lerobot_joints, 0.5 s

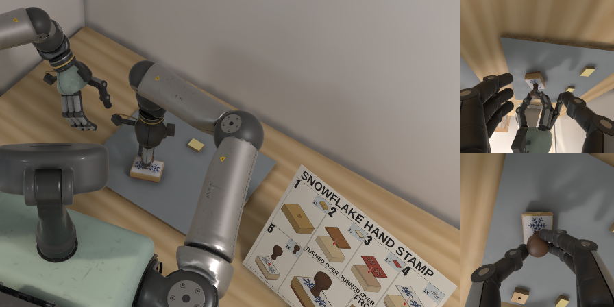R joints 106 1 -111 76 -74 21 153, 560 30 83, -1 0 -100, 98 21 -1, 23, tips 0 -20 144, 23 11 145, 0 21 147, -23 80 145. L joints 116 42 -125 85 -49 48 -46, 589 185 145, -10 -56 -82, 98 -19 1, 68, tips 0 44 145, 23 -42 147, 0 -42 146, -23 -42 147. Torso joints 648. Base. Camera -543 -383 1603, 61 12 -78, 32 -94 10
{"right_j1.pos": 106.5, "right_j2.pos": 0.9, "right_j3.pos": -110.6, "right_j4.pos": 76.0, "right_j5.pos": -73.9, "right_j6.pos": 21.1, "right_j7.pos": 152.8, "right_grip.pos": 18, "right_thumb_x.pos": 0.0, "right_thumb_y.pos": -19.5, "right_thumb_z.pos": 144.2, "right_index_x.pos": 23.0, "right_index_y.pos": 11.5, "right_index_z.pos": 145.0, "right_middle_x.pos": 0.0, "right_middle_y.pos": 20.9, "right_middle_z.pos": 146.6, "right_ring_x.pos": -23.0, "right_ring_y.pos": 79.7, "right_ring_z.pos": 144.6, "left_j1.pos": 115.7, "left_j2.pos": 41.9, "left_j3.pos": -125.2, "left_j4.pos": 85.3, "left_j5.pos": -49.2, "left_j6.pos": 48.0, "left_j7.pos": -46.3, "left_grip.pos": 54, "left_thumb_x.pos": 0.0, "left_thumb_y.pos": 43.8, "left_thumb_z.pos": 144.9, "left_index_x.pos": 23.0, "left_index_y.pos": -42.2, "left_index_z.pos": 146.5, "left_middle_x.pos": 0.0, "left_middle_y.pos": -41.9, "left_middle_z.pos": 146.3, "left_ring_x.pos": -23.0, "left_ring_y.pos": -42.0, "left_ring_z.pos": 146.5, "t1.pos": 647.8, "forward.pos": 0.0, "left.pos": 0.0, "turn_left.pos": 0.0}

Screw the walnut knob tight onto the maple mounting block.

{"right_j1.pos": 104.5, "right_j2.pos": 1.2, "right_j3.pos": -108.6, "right_j4.pos": 75.6, "right_j5.pos": -75.9, "right_j6.pos": 18.8, "right_j7.pos": 164.0, "right_grip.pos": 7, "right_thumb_x.pos": 0.0, "right_thumb_y.pos": 0.3, "right_thumb_z.pos": 136.1, "right_index_x.pos": 23.0, "right_index_y.pos": 0.8, "right_index_z.pos": 140.6, "right_middle_x.pos": 0.0, "right_middle_y.pos": -0.1, "right_middle_z.pos": 138.6, "right_ring_x.pos": -23.0, "right_ring_y.pos": 79.0, "right_ring_z.pos": 144.9, "left_j1.pos": 115.7, "left_j2.pos": 41.8, "left_j3.pos": -125.2, "left_j4.pos": 85.1, "left_j5.pos": -49.2, "left_j6.pos": 48.2, "left_j7.pos": -46.3, "left_grip.pos": 54, "left_thumb_x.pos": 0.0, "left_thumb_y.pos": 44.1, "left_thumb_z.pos": 145.2, "left_index_x.pos": 23.0, "left_index_y.pos": -42.3, "left_index_z.pos": 146.3, "left_middle_x.pos": 0.0, "left_middle_y.pos": -41.7, "left_middle_z.pos": 146.2, "left_ring_x.pos": -23.0, "left_ring_y.pos": -42.2, "left_ring_z.pos": 146.3, "t1.pos": 647.4, "forward.pos": 0.0, "left.pos": 0.0, "turn_left.pos": 0.0}
